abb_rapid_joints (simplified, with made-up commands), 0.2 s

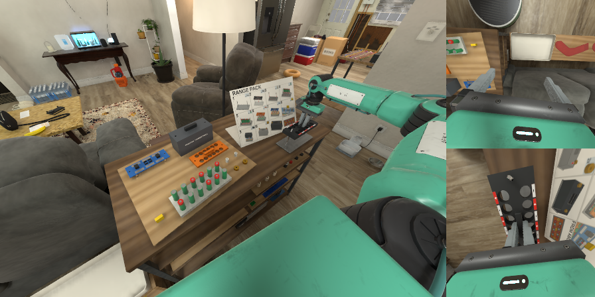R joints 105 81 -113 74 -85 83 -106, 515 -709 125, 0 1 -100, 99 15 0, 11. L joints 151 69 -123 123 120 -101 50, 405 349 366, 0 0 -100, 0 100 0, 110. Torso joints 625. Base. Head -28 45. Camera 126 -39 598, 63 -33 -71, -46 -89 0
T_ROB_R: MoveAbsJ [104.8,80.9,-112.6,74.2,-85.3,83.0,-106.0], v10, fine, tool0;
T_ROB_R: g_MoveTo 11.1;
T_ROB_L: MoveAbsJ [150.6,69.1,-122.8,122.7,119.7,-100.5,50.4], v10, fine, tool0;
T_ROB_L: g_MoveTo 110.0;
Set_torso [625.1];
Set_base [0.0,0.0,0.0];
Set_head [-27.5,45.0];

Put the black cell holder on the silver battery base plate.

T_ROB_R: MoveAbsJ [101.7,80.5,-113.1,73.8,-84.5,79.3,-106.2], v150, fine, tool0;
T_ROB_R: g_MoveTo 0.0;
Set_head [-27.4,45.0];
